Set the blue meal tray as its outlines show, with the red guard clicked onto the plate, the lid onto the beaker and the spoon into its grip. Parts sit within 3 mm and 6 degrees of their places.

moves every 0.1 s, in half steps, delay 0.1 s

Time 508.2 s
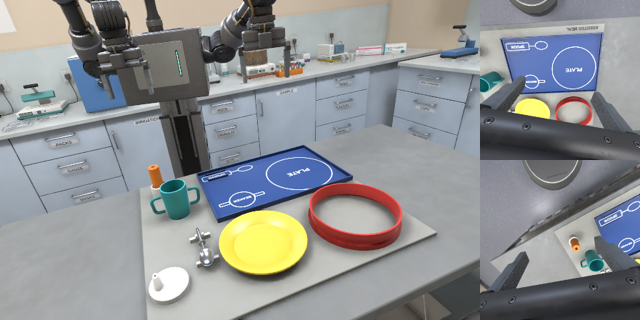C527 R413544459500600500600500506110e364446499 L514542452500600500600500506110e536466510

hold
B503500504
B509500516
B518501532
L505504498 B526501547
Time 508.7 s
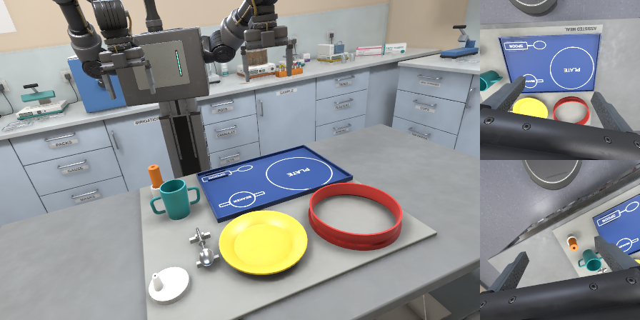C527 R416544458500600500600500509110e365446497 L518541453500600500600500509110e537466511

R509502495 B533502557
B538502565
L503500499 B540503570
L501498503 B540503571
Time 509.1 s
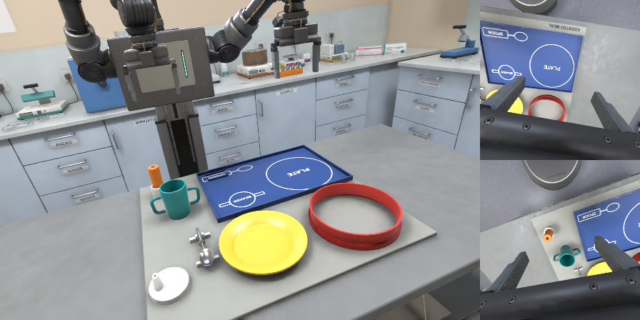C527 R439544445500600500596500527110e380446477 L540542459500600500596500527110e548466519

B539503569
B536502560
B530502551
L496498499 B522501538
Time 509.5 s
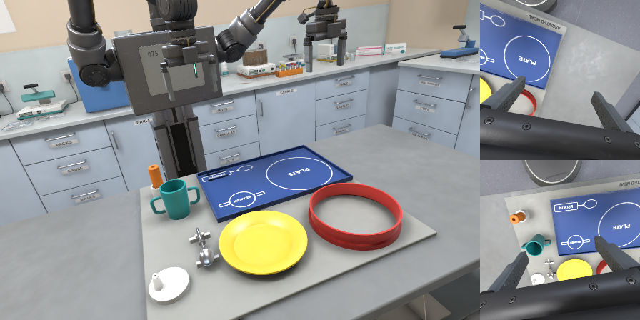C527 R464544437500600500590500543110e403447456 L561542469500600500590500543110e559466531

B513501523
L493496501
R491498503 L493496501
hold
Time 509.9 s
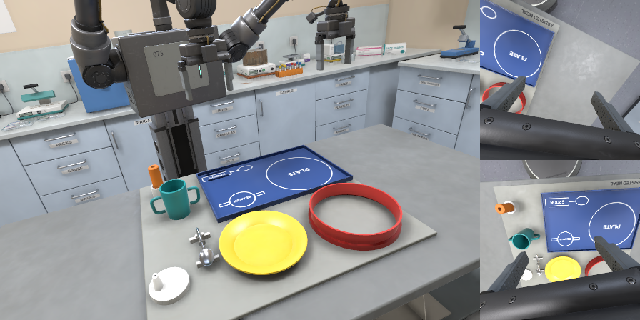C527 R475544435500600500586500550110e413447449 L569542474500600500586500550110e562466536

hold
hold
hold
hold
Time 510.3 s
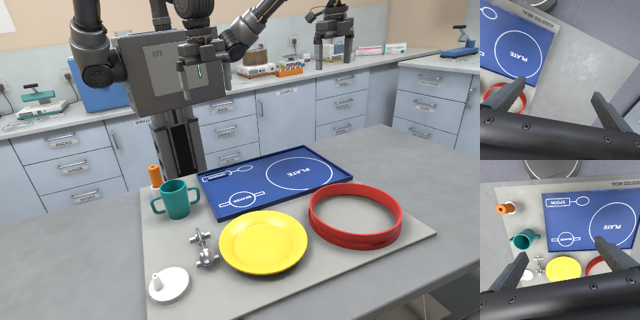C527 R474544435500600500587500550110e413446449 L569542474500600500587500550110e562466536

hold
hold
hold
L501500499
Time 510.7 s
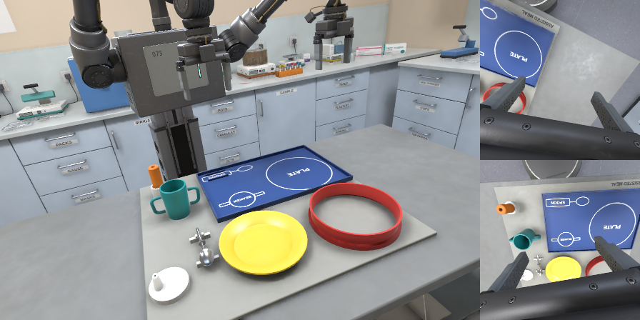C527 R474544435500600500586500550110e413446449 L569542474500600500586500550110e562466536

L499504496500504500460 B500500500
L494518481504518502460
L489534464508534500460
L484552441514552501460
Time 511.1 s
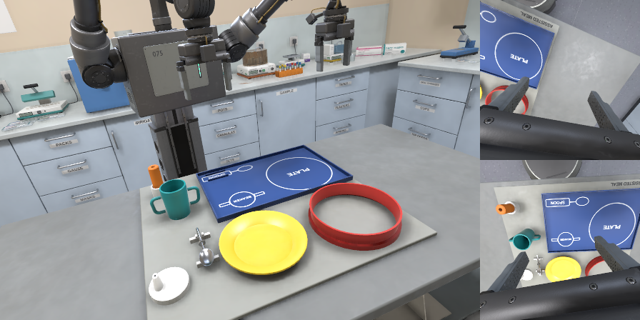C527 R475544435500600500586500550110e413446449 L569543473500600501589500546099e562467534

L482564427517564498460
L482572419519570496460
L482574419517572495500e438530375
L483572420516572494500e434536381
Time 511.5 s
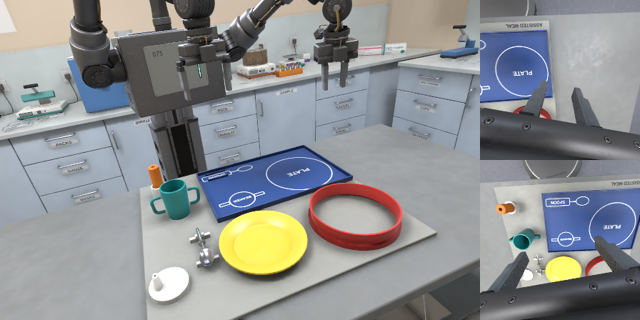C527 R475544435500600500586500550110e413446449 L565555459503599512600496507042e555471512

L485572419516574491500e438554389
L485572416513574488500e440564397
L485574413512574486500e440570409
L486572412510574485500e444572421
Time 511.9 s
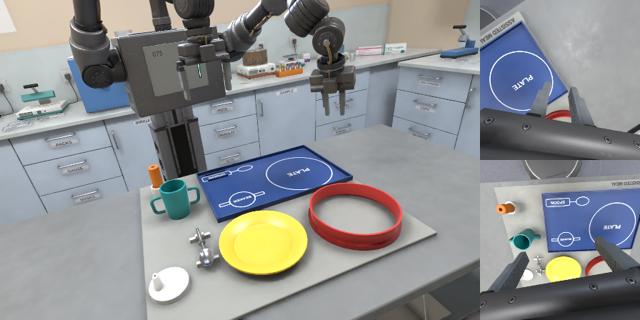C527 R474544435500600500586500550110e413446449 L562570443516597518590493456031e542481489

L486572412508574482500e446574430
L486570412505572482500e454574444
L486570409504572480500e462578456
L488568410501572480500e474580464
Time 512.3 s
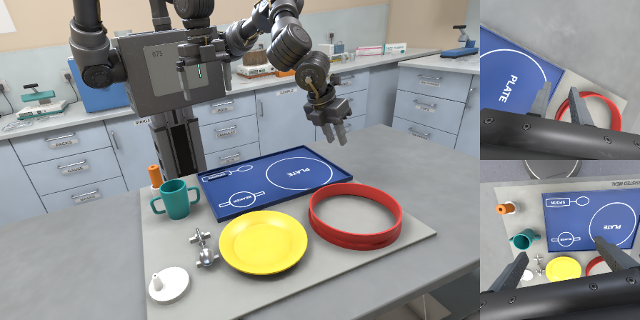C527 R474544435500600500586500550110e413447449 L558586423537593510551489414031e530496475

L487562419499566482500e487572477
L490548436498550486500e493556487
L495530456497534491500e497540491
L498514477e501518499
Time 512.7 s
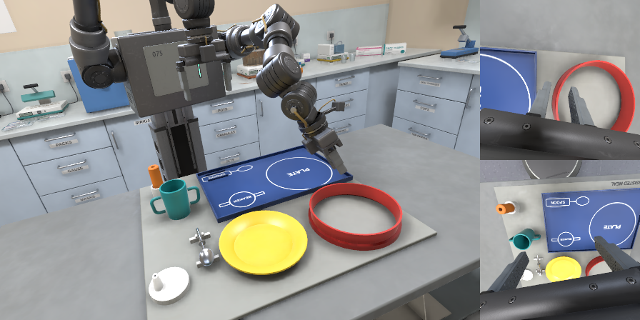C527 R474544435500600500586500550110e413446449 L556597409546588495514487402031e526510469

L502504493499506499500
L501498499
hold
hold
L500516500
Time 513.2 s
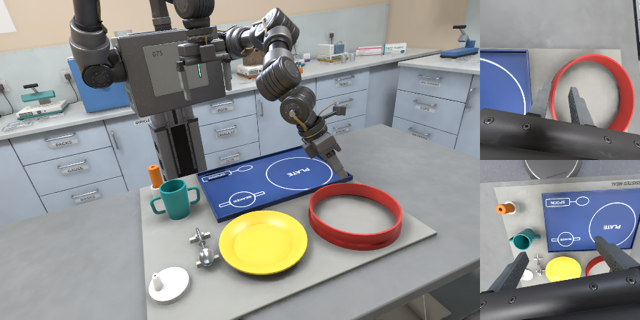C527 R474544435500600500586500550110e413446449 L556599406548587490506486401031e526513468

L500540500497500500500e507536499
L500554500e507546499
L501550501e506544500
Re500500500 L500538500e499538499
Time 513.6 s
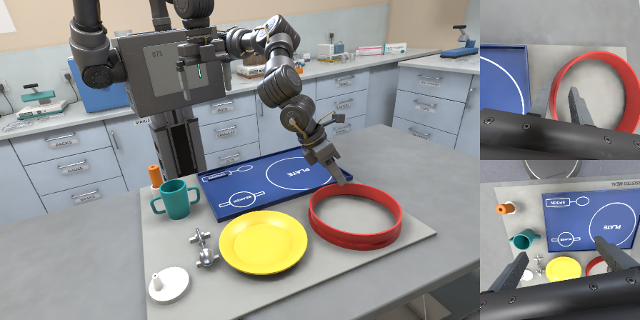C527 R474544435500600500586500550110e413447449 L556606406548587489506485401031e527518468

Re503498497 L499526501500500500470e499532499
L500512500e503518500
Le504516502
hold
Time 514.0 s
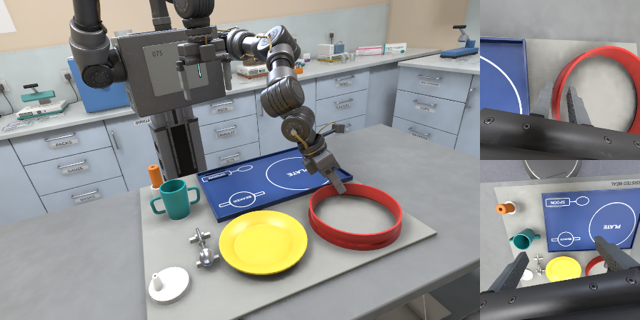C527 R474544435500600500586500550110e413446449 L556611406548587489506485401025e527525468

hold
hold
hold
L500500500
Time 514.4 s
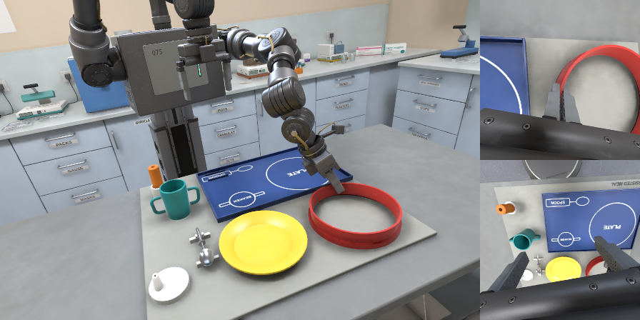C527 R474544435500600500586500550110e413446448 L556612406548587489506485401004e527525468

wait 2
R500490489501510501460 L500480500
R501482475504522502460 L497460497
R500490456508540503460 L486452488500510500500
R501506439513554505460 L470462476500526500500
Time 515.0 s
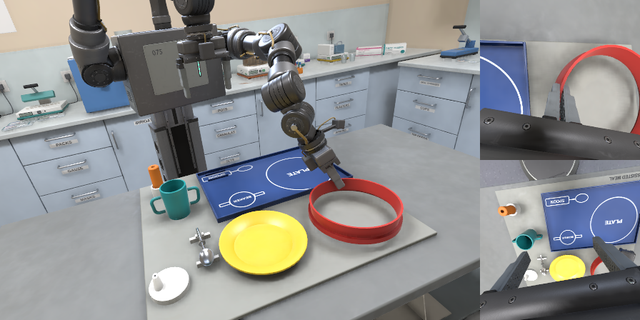C527 R475542432499600502591500541097e413446448 L555607406548587489505485401004e528523468

R501524425515566505460 L448476456500546500500
R504534420517570501460 L427488439500562500500
R506540418516570499460e491568410 L412496429500574500500e497492500
R506542418517572498460e484580406 L405496427500580500500
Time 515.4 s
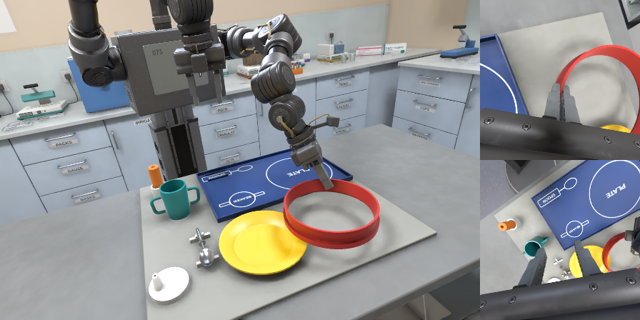C527 R475547417501599513600500497040e414454435 L544603397541587474471485405004e528517469

R506544421516570496468e481582414 L406500429499578501500
R509548418516572494500e475582423 L412504434499574501500
R510548417513572491500e472582428 L428504446499560501500
R509550415512572489500 L448502461499544501500e494518497
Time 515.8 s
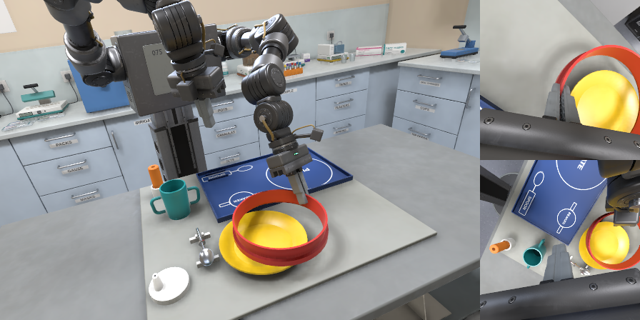C527 R477556401513597522586500449000e410471418 L526603383522588457428485432004e525517468

R510552414510572488500 L472502479499524501500
R510554414510570488500
R512556413509572486500
R510556411506572483500 L500498503
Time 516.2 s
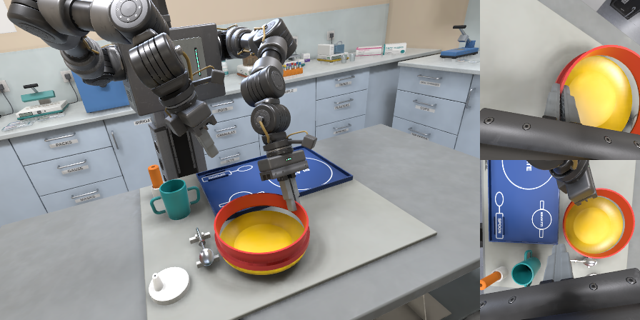C527 R478567383530593519551501414000e403486406 L521604379515587454418485444004e524519467

R510558411503572483500 L499498501
R509560410501570483500
R510562411499568482500
R510562417498564483500
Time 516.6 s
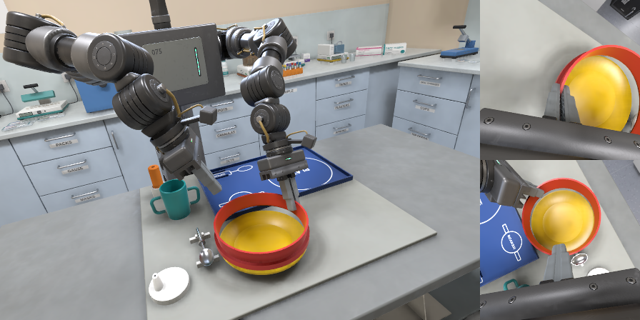C527 R480579365546589502503500400000e397501400 L520603379515587454419485444004e524519467

R507556437496548487500
R504546458496532493500
R505524479497516494500
hold
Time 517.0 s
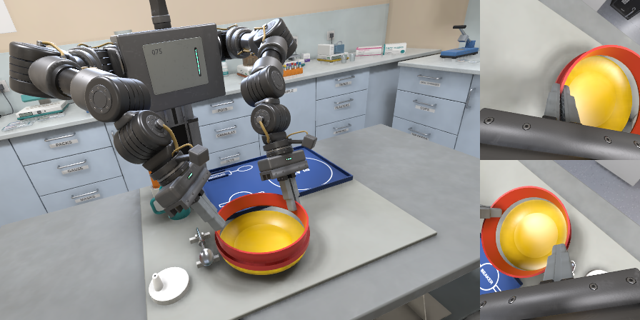C527 R480590353550585487474500403000e395513397 L520603379515587454419485444004e524519467

hold
hold
hold
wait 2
R503498503
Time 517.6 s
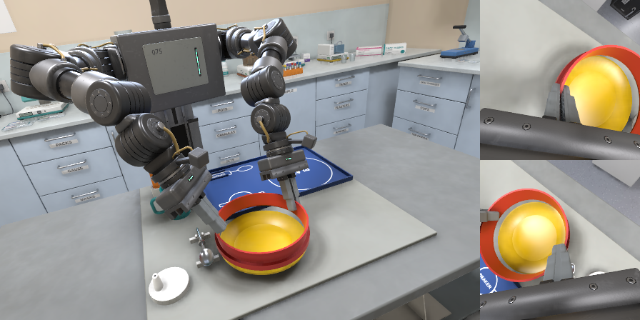C527 R481590353551585485472500404000e395515397 L520603379515587454419485444004e524519467

hold
hold
hold
R499522501 L500512500
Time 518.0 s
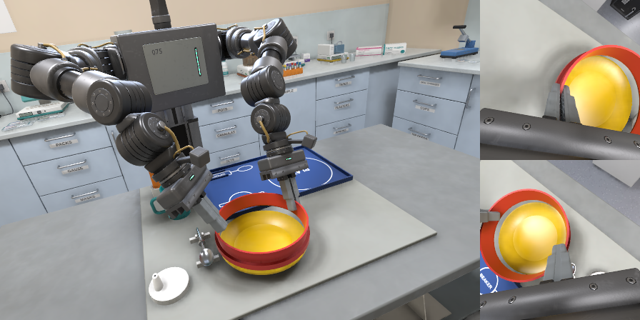C527 R481590353551585485472500404000e395514397 L520603379515587454419485444004e524519467

R497542503 L500524500500498497500
R499552501500500503500 L500526500
R499542499 L499518499501500499500
R500530500 L500508500
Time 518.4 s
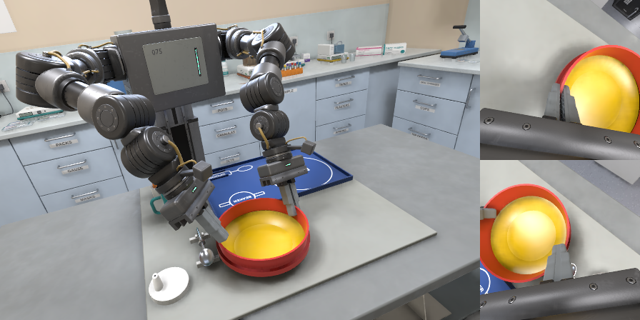C527 R481598353550585485472500404000e396518397 L520607379517587454419486443004e522522466

R499522501 L501504501
R501518501 L500508503
R500520500 L500518500
R500526500 L500526500
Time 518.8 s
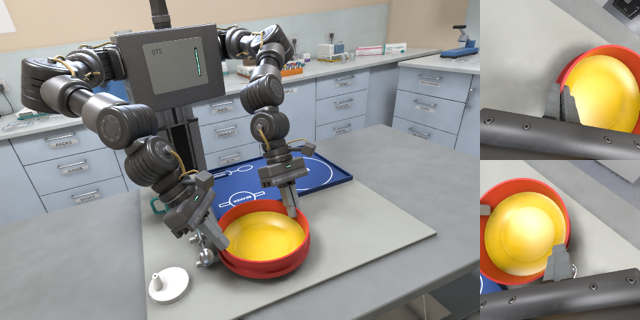C527 R481602353550585485472500404000e397522397 L520608379517587455419486443004e522523466

R500534500 L500534500
R500534500 L500534500
hold
L500534500
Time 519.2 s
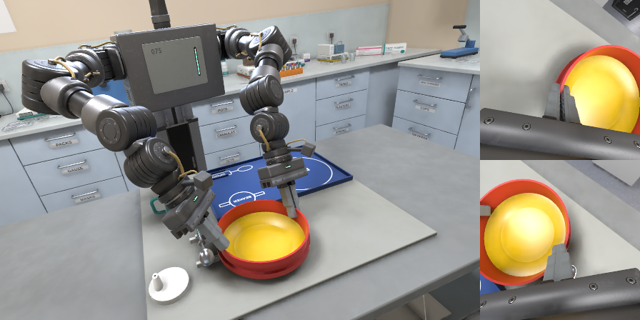C527 R481602353552584484472499404000e397523397 L520608379517587454419486443004e521524466

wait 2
R500508500 L500518500
R500482500 L500504500
R501450501 L503484503
R500424500 L505466509500504500500
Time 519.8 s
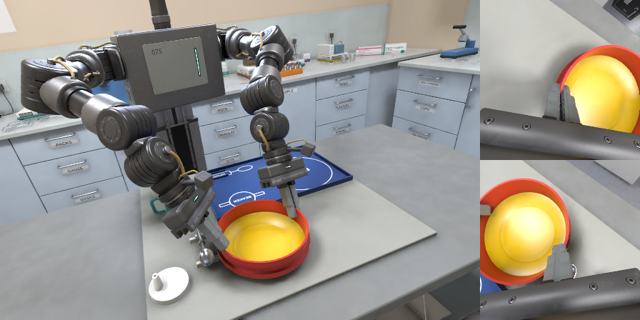C527 R481602353551585484472499404000e397522397 L520608379517587454419486443004e522523466

R485434498501496501500 L516456526500516500500
R469460493501490504540 L529460546499528501500
R443496482501480507540 L550472568499540501500
R419522474502470511540 L559482584500548503500e624456584
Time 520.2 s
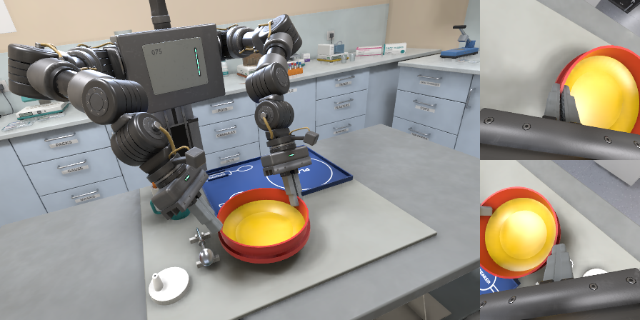C527 R478589352550586487475500403000e394514397 L523602384513588453413487452004e531516470

R399538468502466514540 L566488597500556503500e621462595
R398540469501464513540 L568492609500562503500e619482608
R417534476500472511540 L572494613499564501500e610494616
R443526482500480508540 L574502615499564501500e596508615
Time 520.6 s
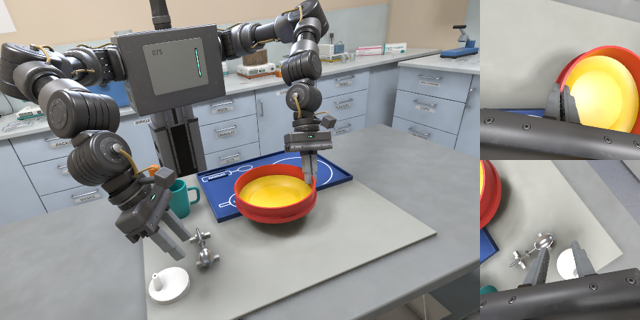C527 R463595347545589497493500400038e390514396 L534600399497588452403487482004e555509488

R472514490500488506540 L572508610500562503500e577518603
R489506497500496503530 L567514602500556503500e560522591
L551516578499544501500e541522568
L535518555499530501500e523522539
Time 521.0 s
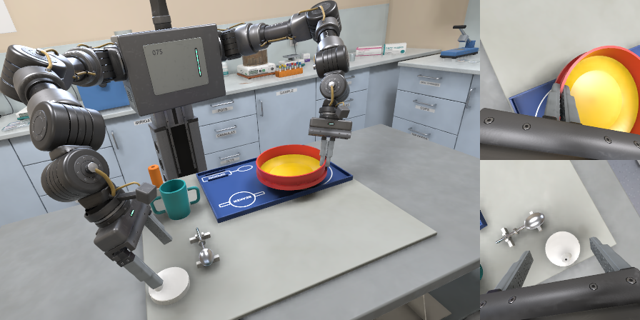C527 R452599344541591502507500400095e391516396 L549600421477588458404487525004e571511509

L516512529
R500502500 L505506512501504501500
L499500501
hold
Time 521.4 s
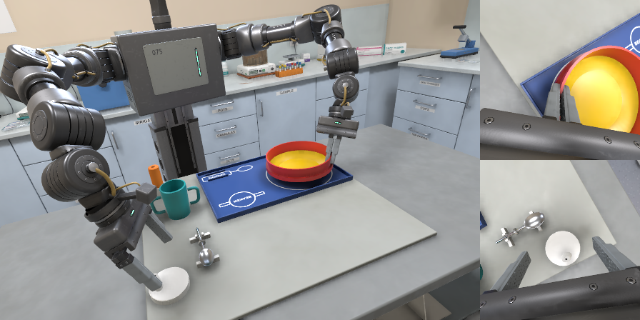C527 R452599344540591502506500400104e391516396 L555604431470587462410487542004e574514515

L500498500500500503500
hold
hold
L499498501501500501500
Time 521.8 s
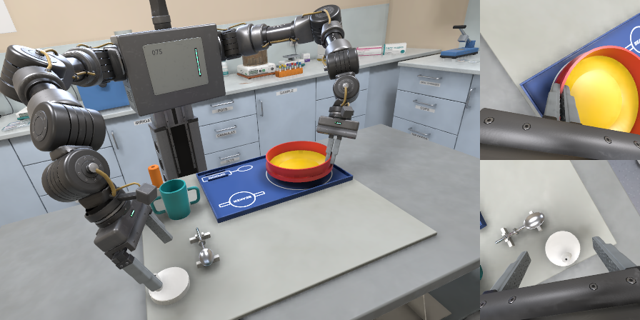C527 R452599344540591502506500400104e391516396 L555604431469587462410487542004e574514514

hold
R497502500
hold
hold
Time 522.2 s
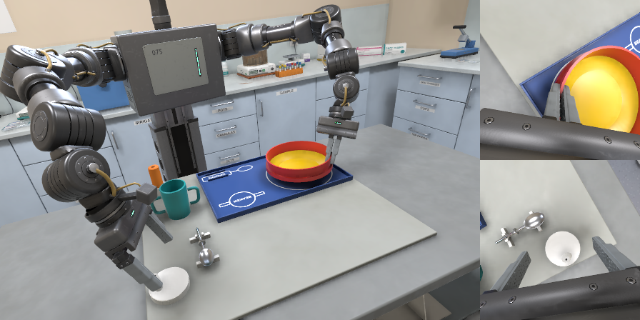C527 R452599344540591502506500400104e391516396 L555604431469588463410486542004e574514514

hold
L499506499501500504500
L497512500503502506500
L497514500
L500510500
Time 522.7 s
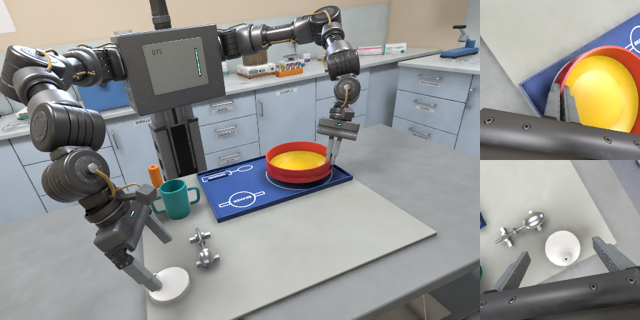C527 R452599344540591502506500400104e391516396 L555605431468587463411485542004e574515513

L500506500
L499504501500500500526
L499502501
L499502501
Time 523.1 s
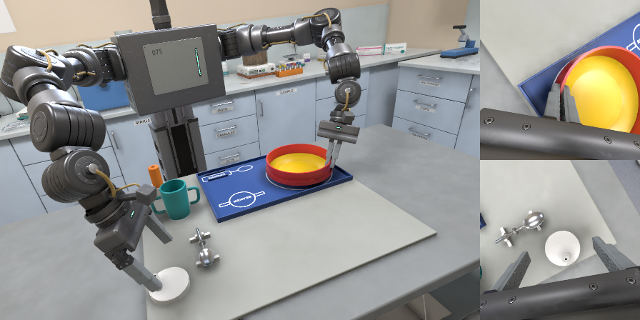C527 R452599344540591502506500400104e391516396 L555607431468587464411484542004e574516513

hold
hold
hold
hold
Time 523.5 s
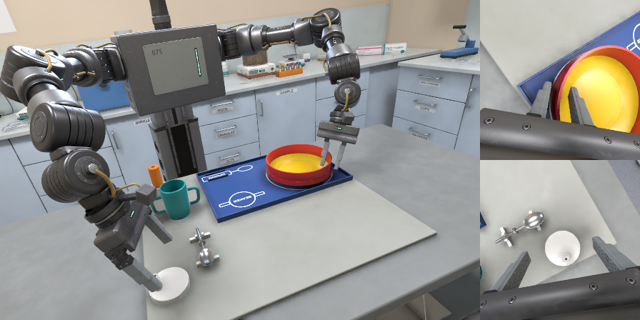C527 R452599344540591502506500400104e391516396 L555607431467587464411484542030e574516513

hold
R500528500 L501476501
R500556500 L501450501
R499570501501498499500 L508432503
R500558500 L520432506
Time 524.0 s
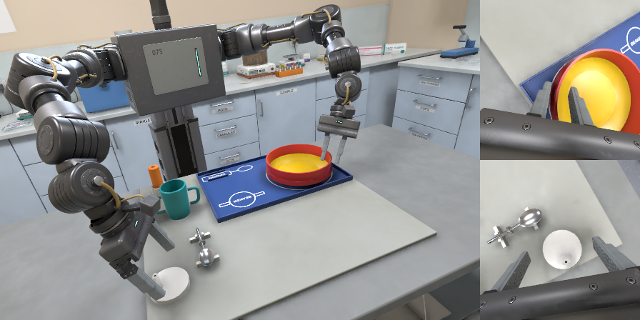C527 R452606344540591503506500400104e392520396 L555601431467587464411484542030e574514514

R500542500 L548430516
R500526500499502501467 L575432528
R500514500 L593438536
R501506501500500500500 L595446535
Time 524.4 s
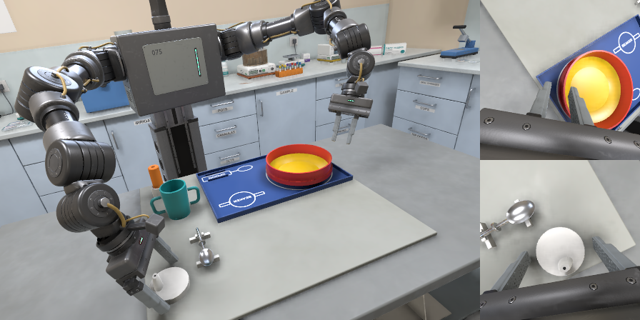C527 R452614344541591503506500400104e394527397 L566587435467587464411484542030e575506519

L577460527
L553474519500500500500
L528486510
hold
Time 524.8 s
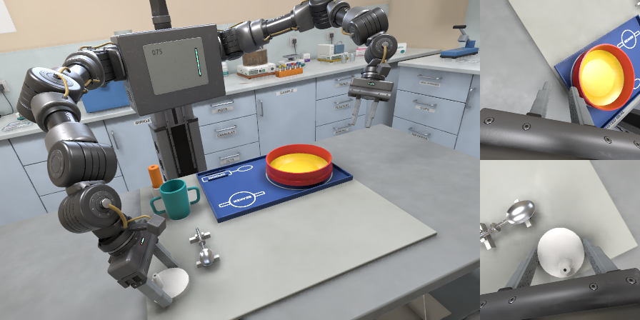C527 R452615344541591503507500400074e394527397 L580580440467587463411484542030e576502523

hold
hold
R499482501500502500500
R498464510500508500500
R497444532500526500500
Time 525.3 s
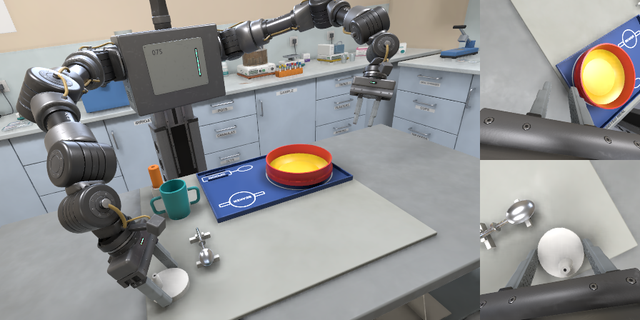C527 R452614344541591503506501400073e394527397 L581580440467587463411484542030e576501523

R493436561500544500500e397450492
R490434583500558500500
R488442593500566500500
R488452596500570500500
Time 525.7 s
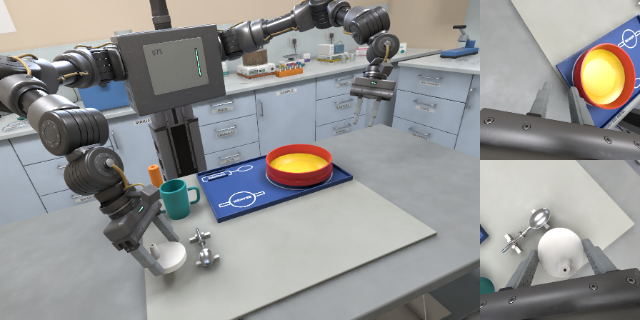C527 R452604352540591494485500401073e376517395 L581580440467587463411484542030e576501523

R489460597500572500500
R489466600500572500500
R488470601503572500500e538462503
R486474600503572500500e571448505
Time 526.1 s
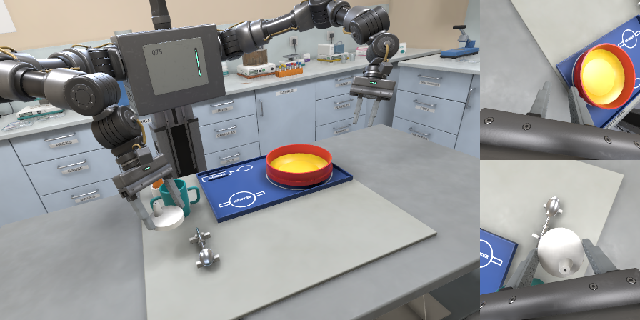C527 R449593374532591473435500424073e369512396 L581580440467587463411484542030e576501523

R485478598501572501500e596432512
R488482596501568501500e616414526
R487490589501564501500e629408542
R488500569500550503500e610424542
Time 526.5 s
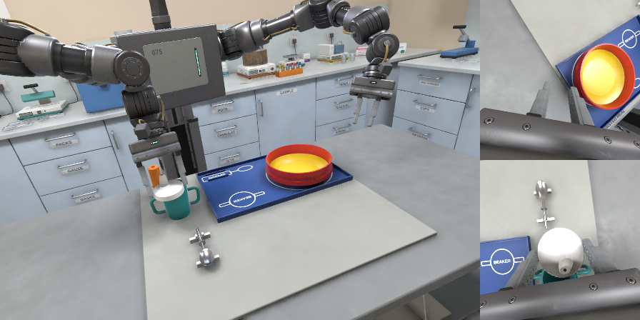C527 R446588393517591462407502463073e385499398 L581580440467587463411484542030e576501523

R488510549501534504500e586452537
R491510525503518503500e544476521
R495506507
hold
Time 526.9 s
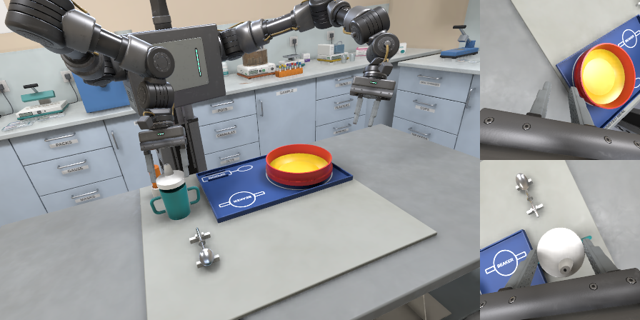C527 R445589404506591459401501488074e402488405 L581580440467587463411484542030e576501523

R500500500500500500504
hold
R501500501500500500504
R500500500
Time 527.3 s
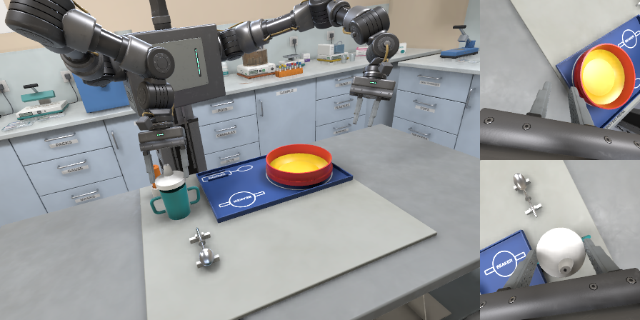C527 R444589404505591459401501489077e402488405 L581580440467587463411484542030e576501523

hold
hold
R499510501
R500518503503502500500
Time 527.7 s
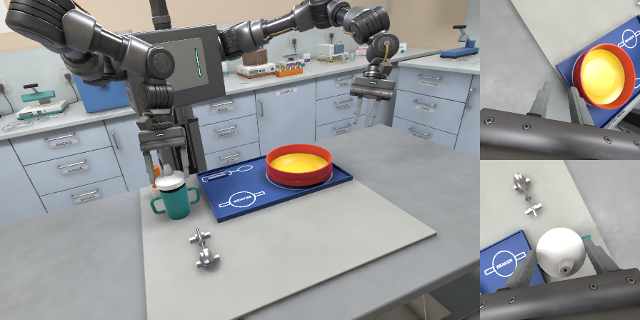C527 R444589404505591459401501489077e402488405 L581580440467587463411484542030e576501523

R500522500
R500518500
R500514500
R499510501
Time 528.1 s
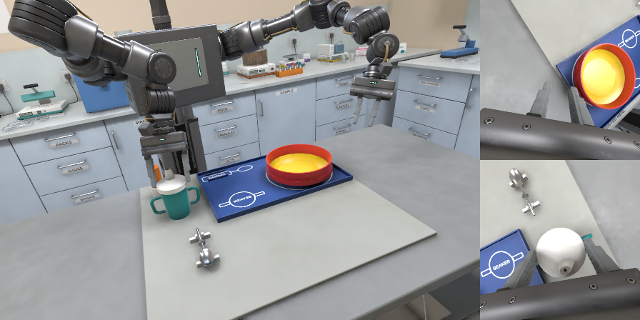C527 R444593404505592461400501490078e402491404 L581580440467587463411484542030e576501523

R499512501
R499514501
R500518500
R500526500
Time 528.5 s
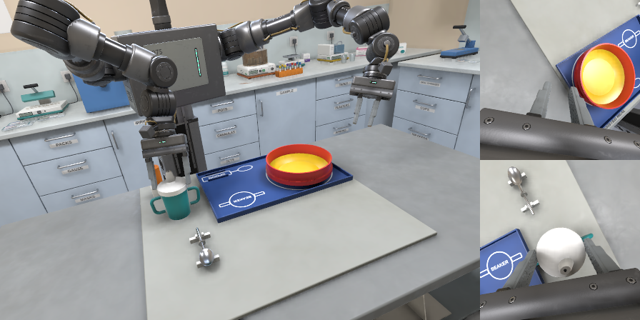C527 R444594404505591460401501490078e403493404 L581580440467587463411484542030e576501523

R500530500
R500534500
R499532499506500500490
hold
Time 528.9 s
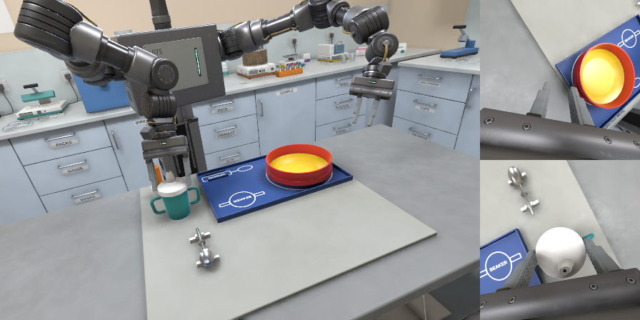C527 R444596404505591459401501489078e404494404 L581580441467587463411485542030e576501523

hold
hold
hold
R499506499
R500488500
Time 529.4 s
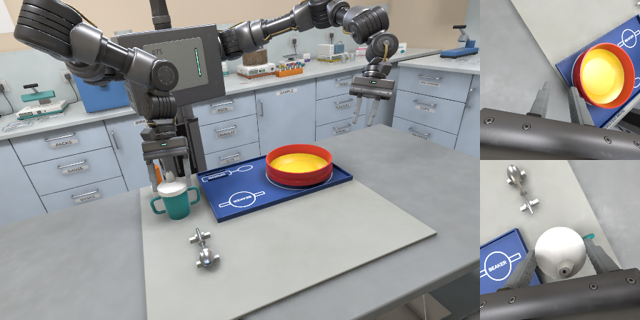C527 R444596404505591459401501489077e404495403 L581580441467587463411484542030e576501523

R506468500
R517448503
R543450512e530458527
R576462514497500500500
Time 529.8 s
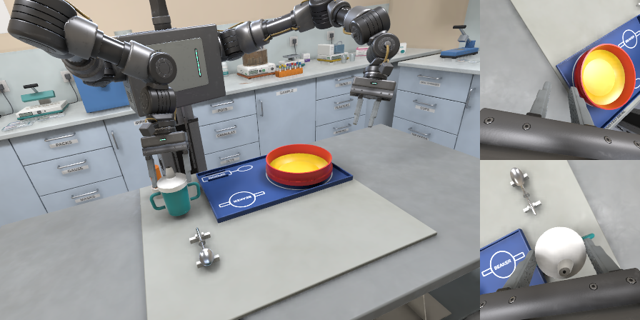C527 R445593404505592461401501490077e402490405 L581580440467587464411484542030e576501523

R610478518
R631488520500502500500
R638500522
R634508523499502499500
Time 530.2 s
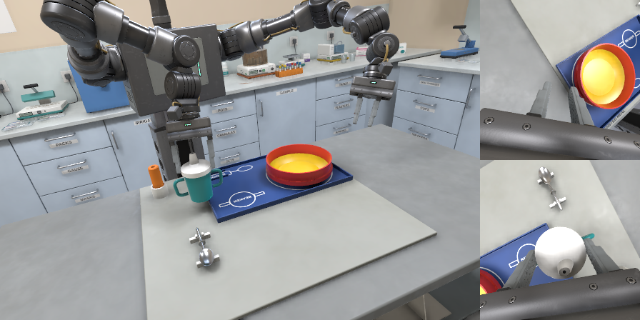C527 R465586407504592461400500490077e418487412 L581580440467587463411484542030e576501523

R605520520e586532549
R573524514e559524538
R535518506
hold
